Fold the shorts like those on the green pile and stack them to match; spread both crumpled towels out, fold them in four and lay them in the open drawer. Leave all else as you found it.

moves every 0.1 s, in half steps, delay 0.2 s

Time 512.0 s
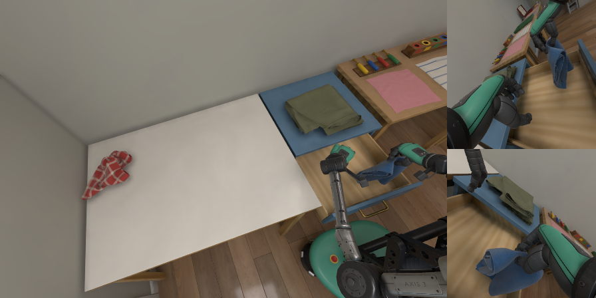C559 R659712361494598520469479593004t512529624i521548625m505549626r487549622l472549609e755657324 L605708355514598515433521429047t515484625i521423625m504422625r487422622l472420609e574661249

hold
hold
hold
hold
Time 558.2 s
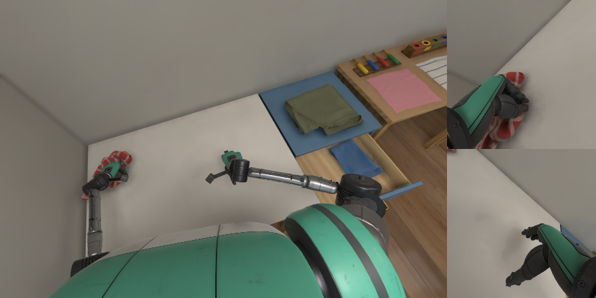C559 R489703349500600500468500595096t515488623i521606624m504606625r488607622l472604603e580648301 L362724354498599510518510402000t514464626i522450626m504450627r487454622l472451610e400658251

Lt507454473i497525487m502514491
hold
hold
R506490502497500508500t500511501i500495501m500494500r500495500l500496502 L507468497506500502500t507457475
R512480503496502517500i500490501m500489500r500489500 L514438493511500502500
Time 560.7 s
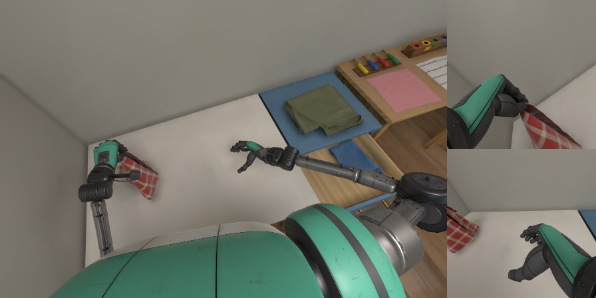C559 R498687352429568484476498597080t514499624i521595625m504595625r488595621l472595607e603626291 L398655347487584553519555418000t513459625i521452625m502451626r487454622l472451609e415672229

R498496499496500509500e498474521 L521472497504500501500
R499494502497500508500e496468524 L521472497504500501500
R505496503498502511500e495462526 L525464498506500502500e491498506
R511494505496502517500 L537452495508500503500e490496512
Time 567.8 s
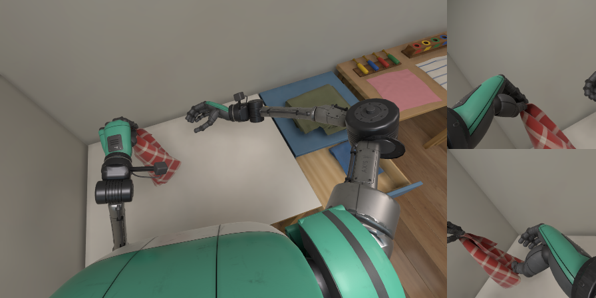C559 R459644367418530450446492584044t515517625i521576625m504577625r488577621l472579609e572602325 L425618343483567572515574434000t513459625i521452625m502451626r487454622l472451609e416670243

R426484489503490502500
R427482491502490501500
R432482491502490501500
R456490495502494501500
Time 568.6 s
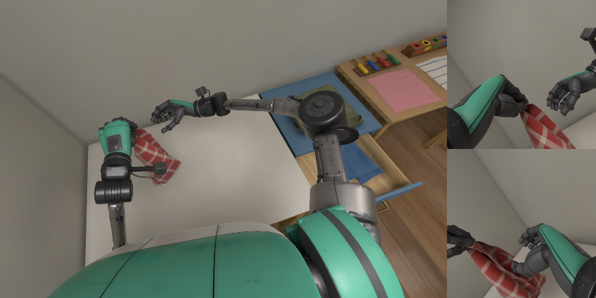C559 R433639364426530440435489575044t515517625i521576625m504577625r488577621l472579609e550601331 L425618343483567572515574434000t513459625i521452625m502451626r487454622l472451609e416670243

hold
hold
hold
hold
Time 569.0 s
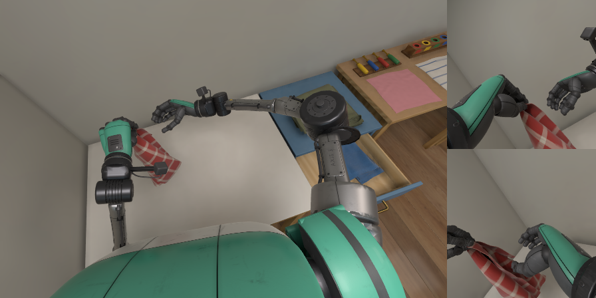C559 R433639364425530440435489575044t515517625i521576625m504577625r488577621l472579609e550601331 L425618343483567572515574434000t513459625i521452625m502451626r487454622l472451609e416670243

hold
hold
hold
hold
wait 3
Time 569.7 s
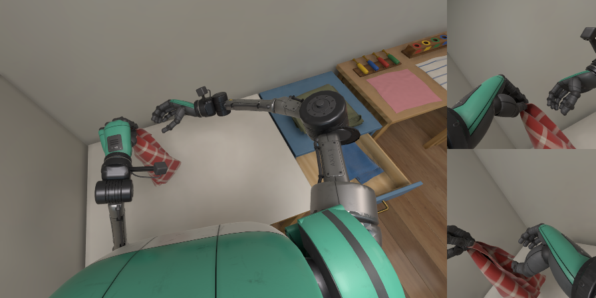C559 R433639364425530440435489575044t515517625i521576625m504577625r488577621l472579609e550601331 L425618343483567572515574434000t513459625i521452625m502451626r487454622l472451609e416670242

R492500495t500502500r499499500l500499500
R482502491t500504500i500496501m500496501r499495500l500496500
R479504489
R479504489t500501500i500500501m499500500r500497500
R477506485t500510498i500496499m500498499
R476508482t500501500i500498500
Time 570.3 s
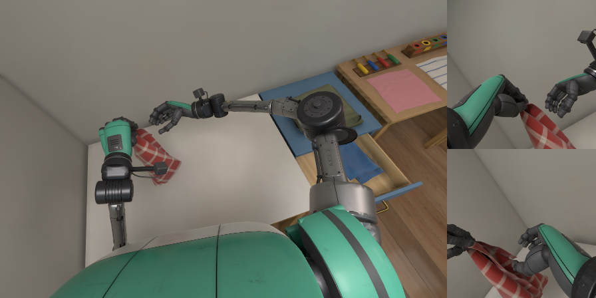C559 R430639362426530440435489575038t515520625i521574626m504574626r487573622l472575609e548601331 L425618343483567572515574434000t513459625i521452625m502451626r487454622l472451609e416670242

R477508480m500498500
R477508480
R477508480
R479508481
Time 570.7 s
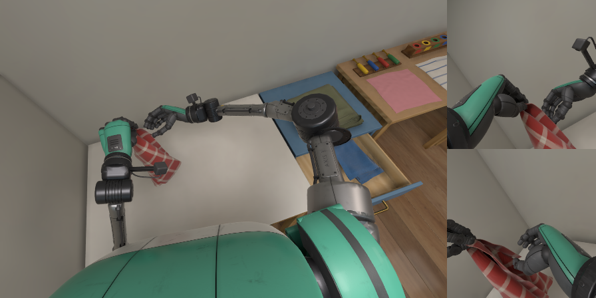C559 R425641359426530440435489575033t515524624i521572626m504572625r487573622l472575609e545603331 L425618343483567572515574434000t513459625i521452625m502451626r487454622l472451609e416670243

R486506488
hold
hold
hold
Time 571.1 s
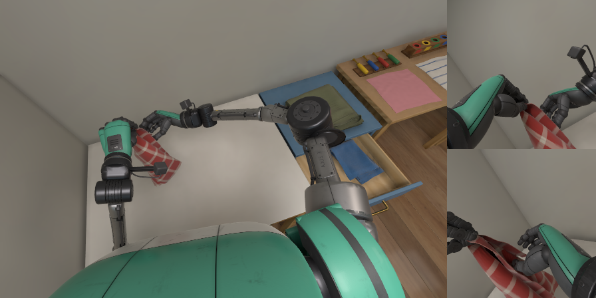C559 R421643355426530440435490575035t515522625i521572626m504572625r487573622l472575609e543605331 L425618343483567572515574434000t513459625i521452625m502451626r487454622l472451609e416670243

R501498498
Rt500503500i500495500m500497500r500497500l500497500
Rt500505500i500493500m500495500r500495500l500495500
Rt500505500i500493500m500495500r500495500l500495500
Rt500505500i500493499m500495500r500495500l500495500
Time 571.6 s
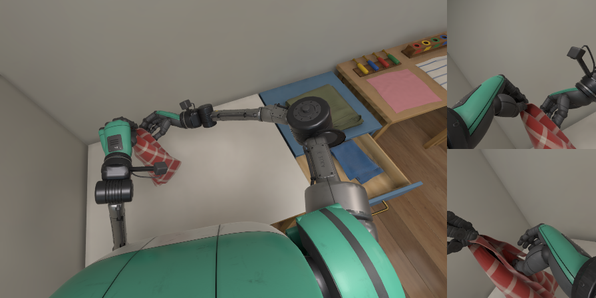C559 R421643355425530440435489576031t515523625i521569626m504570625r487571622l472573609e543605331 L425618343483567572515574434000t513459625i521452625m502451626r487454622l472451609e416670242

Rt500505500i500493499m500495500r500495500l500495500
R500500500t500505500i500494500m500495500r500495500l501495500
Rt500505500i500495500m500495500r500495500l501495500
Rt500505500i500495500m500495500r500495500l500495500
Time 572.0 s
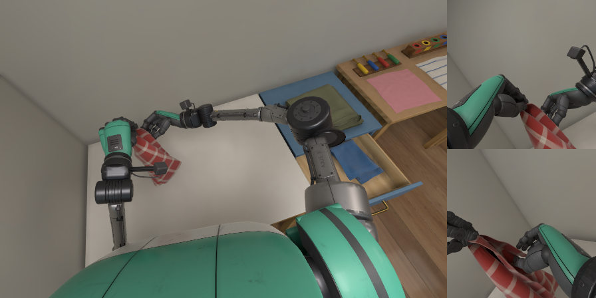C559 R421643355425530440435489576017t515530625i521560625m504564625r487565622l472567609e543605331 L425618343483567572515574434000t513459625i521452625m502451626r487454622l472451609e416670242

Rt500505500i500494500m500495500r500495500l500495500
Rt500505500i500495500m500495500r500495500l500495500
Rt500505500i500494500m500495500r500495500l500495500
Rt500505500i500494499m500495500r500495500l500495500
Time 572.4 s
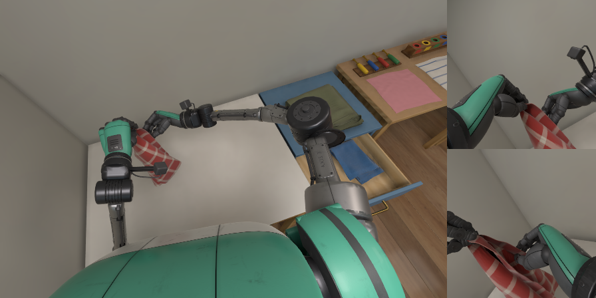C559 R421643355425530440435489576005t515536625i521554626m504558625r487558622l472560609e543605331 L425618343483567572515574434000t513459625i521452625m502451626r487454622l472451609e416670242

Rt499506500m500495500r500495500l500495500
Rt500508499m500494499r500495500l500495500
Rt500506499i499497499m500494500r500494500l500494500
Rt502519493i498489496m500496498
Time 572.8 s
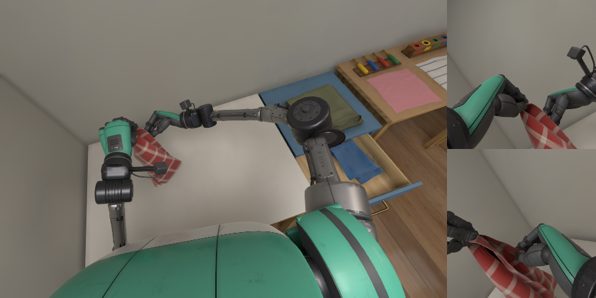C559 R421643355426530440435489575000t515538626i522551626m504551626r487552622l472554609e543605331 L425618343483567572515574434000t513459625i521452625m502451626r487454622l472451609e416670242

Rt504534484i497480491m501492495
Rt507545473i497473486m501489492
Rt507543474m501489493
hold
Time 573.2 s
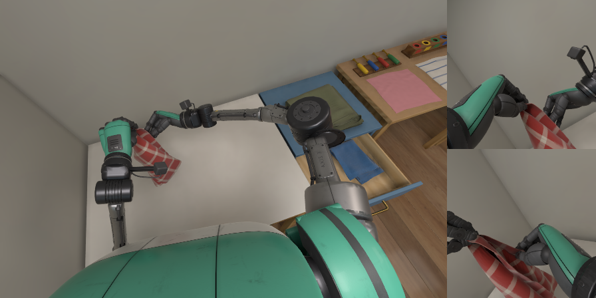C559 R421643355426530440435489575000t514541625i522551626m504550625r487547622l472549609e543605331 L425618343483567572515574434000t513459625i521452625m502451626r487454622l472451609e416670242

hold
Rt505541475i496475487
hold
hold
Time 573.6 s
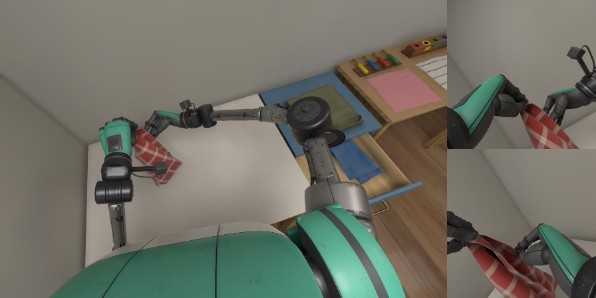C559 R421643355426530440435489575000t515543625i522551626m508551626r487547622l472549609e543605331 L425618343483567572515574434000t513459625i521452625m502451626r487454622l472451609e416670242

hold
hold
hold
hold
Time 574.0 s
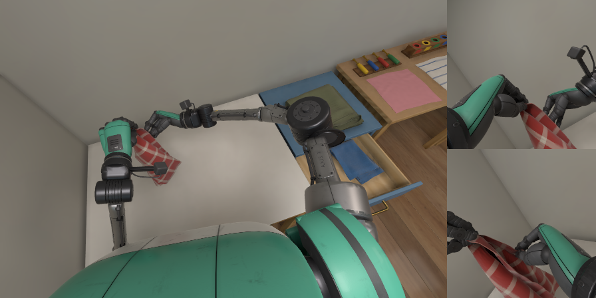C559 R421643355426530440435489575000t515543625i522551626m508551626r487547622l472549609e543605331 L425618343483567572515574434000t513459625i521452625m502451626r487454622l472451609e416670242

hold
hold
hold
hold
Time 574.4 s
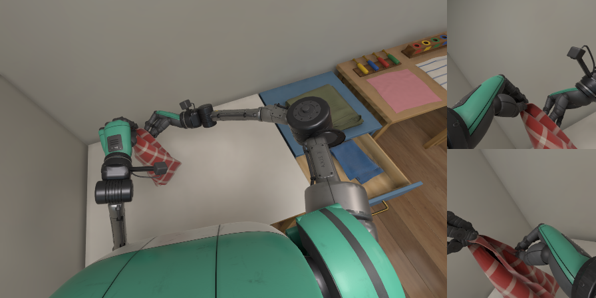C559 R421643355426530440435489575000t515543625i522551626m508551626r487547622l472549609e543605331 L425618343483567572515574434000t513459625i521452625m502451626r487454622l472451609e416670242

hold
hold
hold
hold
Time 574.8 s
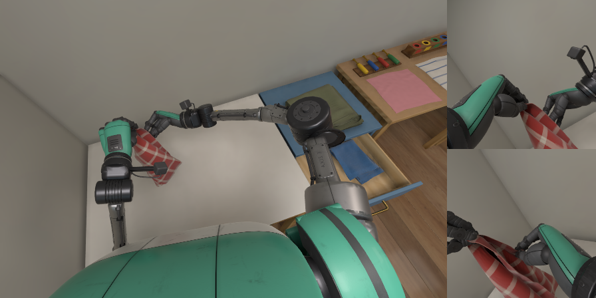C559 R421643355426530440435489575000t515543625i522551626m508551626r487547622l472549609e543605331 L425618343483567572515574434000t513459625i521452625m502451626r487454622l472451609e416670242

R519492503
R539484506
R549480509
R548482507
R548482507
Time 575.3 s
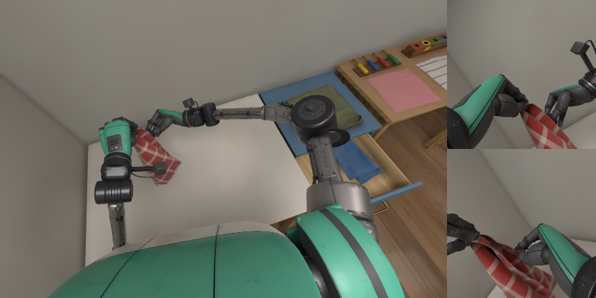C559 R425641356425530440435489576000t515543625i522551626m508551626r487547622l472549609e547604331 L425618343483567572515574434000t513459625i521452625m502451626r487454622l472451609e416670242

R542484506
R526490505
L498498499502498501500
hold
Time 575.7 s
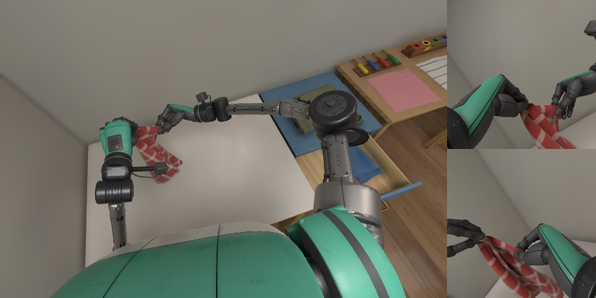C559 R435637357425530441435489576000t515543625i522551626m508551626r487547622l472549609e555600330 L425618343483567572515574434000t513459625i521452625m502451626r487454622l472451609e416670242

hold
hold
hold
hold
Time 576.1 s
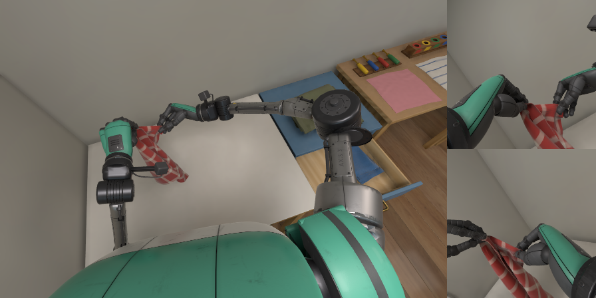C559 R436637357426530440435489575000t515543625i522551626m508551626r487547622l472549609e556599330 L425619343482567572516574435000t513459625i521452625m502451626r487454622l472451609e416670242

hold
hold
hold
L499496497500500500500
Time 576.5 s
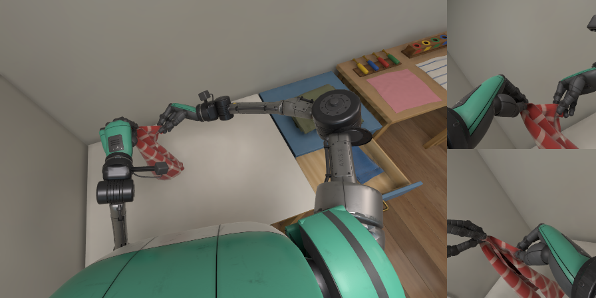C559 R436637357426530440435489575000t515543625i522551626m508551626r487547622l472549609e556599330 L425619343482567572516574435000t513459625i521452625m502451626r487454622l472451609e416670242

hold
hold
hold
hold
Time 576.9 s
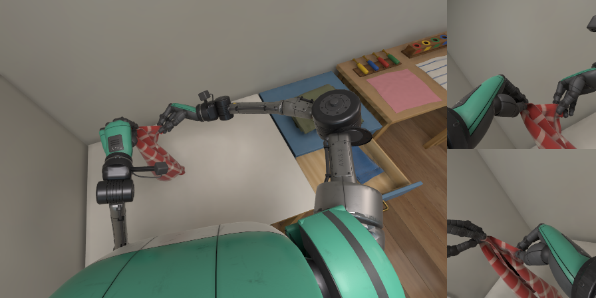C559 R436637357426530440435489575000t515543625i522551626m508551626r487547622l472549609e556599330 L425619343482567572516574435000t513459625i521452625m502451626r487454622l472451609e416670242

hold
hold
hold
hold
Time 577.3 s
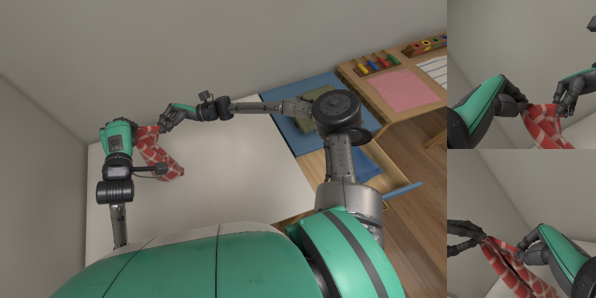C559 R436637357426530440435489575000t515543625i522551626m508551626r487547622l472549609e556599330 L425619343482567572516574435000t513459625i521452625m502451626r487454622l472451609e416670242

hold
hold
hold
hold
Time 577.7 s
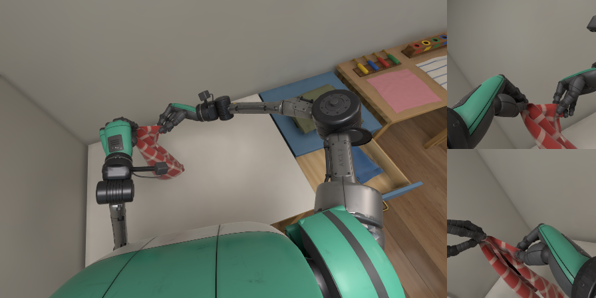C559 R436637357426530440435489575000t515543625i522551626m508551626r487547622l472549609e556599330 L425618343482567572516574435000t513459625i521452625m502451626r487454622l472451609e416670242

hold
hold
hold
hold
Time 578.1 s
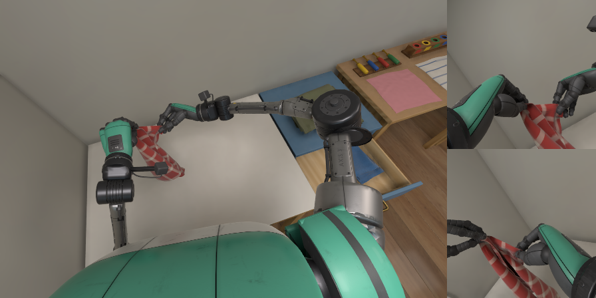C559 R436637357426530440435489575000t515543625i522551626m508551626r487547622l472549609e556599330 L425618343482567572516574435000t513459625i521452625m502451626r487454622l472451609e416670242

hold
hold
hold
hold
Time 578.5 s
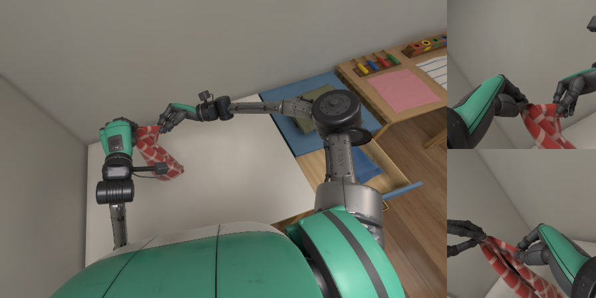C559 R436637357426530440435489575000t515543625i522551626m508551626r487547622l472549609e556599330 L425618343482567572516574435000t513459625i521452625m502451626r487454622l472451609e416670242

hold
hold
hold
hold
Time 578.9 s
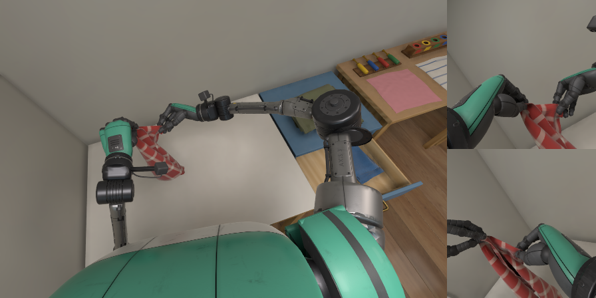C559 R436637357426530440435489575000t515543625i522551626m508551626r487547622l472549609e556599330 L425618343482567572516574435000t513459625i521452625m502451626r487454622l472451609e416670242

hold
hold
hold
hold
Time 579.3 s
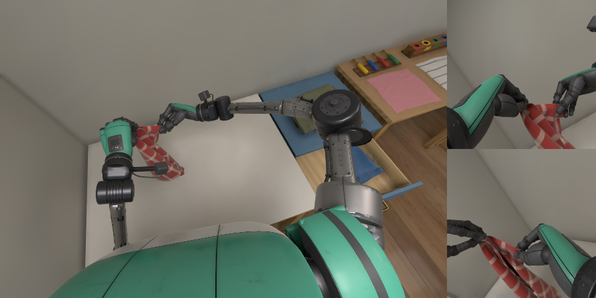C559 R436637357426530440435489575000t515543625i522551626m508551626r487547622l472549609e556599330 L425618343482567572516574435000t513459625i521452625m502451626r487454622l472451609e416670242

hold
hold
hold
Lt507462479i497520490m503511494r500497500l500498500
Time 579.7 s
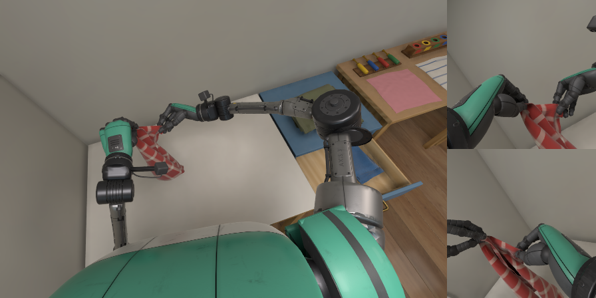C559 R436637357426530440435489575000t515543625i522551626m508551626r487547622l472549609e556599330 L425618343482567572516574435000t513459625i521452625m502451626r487454622l472451609e416670242

Lt504484492i499499499m502497498r499489501l498489502
Lt502514499i500478501m501478500r498475501l498477502
Lt502529500i500471501m501471500r500471500l501471500
R502500501 Lt503533501i499471499m502477499
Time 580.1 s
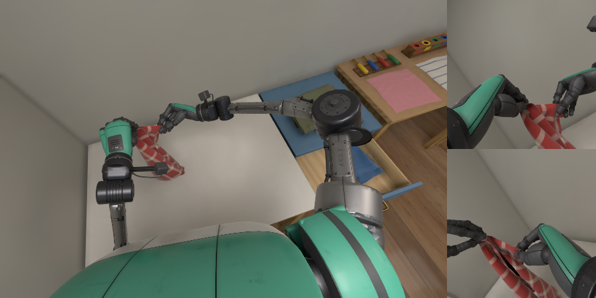C559 R436637357426530440435489575000t515543625i522551626m508551626r487547622l472549609e556599330 L425618343482567572516574435000t513458624i521451625m501449626r487450622l471448610e416670242

L500500500t500519500i500485499m502488499r502488499l502490498
Lt500505499l501496499
Lt499500500
Li500501500
